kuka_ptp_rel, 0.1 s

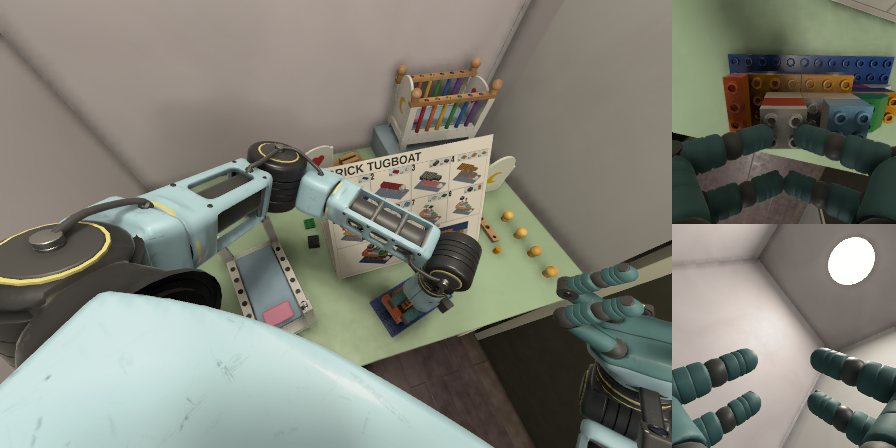R joints -29 10 6 137 -21 64 97, 298 -166 469, 16 50 85, -1 -86 51, 34, tips 19 -25 109, 19 25 109, -19 25 110, -19 -25 110. L joints 66 11 -96 101 -115 85 61, 336 -43 89, 0 0 -100, 86 -51 1, 12, tips 19 14 109, 19 -15 109, -19 -7 106, -19 7 106. Torso joints 733. Base. Head 29 57. Camera 112 33 661, 47 26 -84, 48 -88 0

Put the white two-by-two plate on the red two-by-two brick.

R: GRIP(33.7)
L: GRIP(0.0)
L: SET_thumb({thumb_x 0.0, thumb_y 1.0, thumb_z 0.5})
L: SET_index({index_x 0.0, index_y -1.0, index_z 0.5})
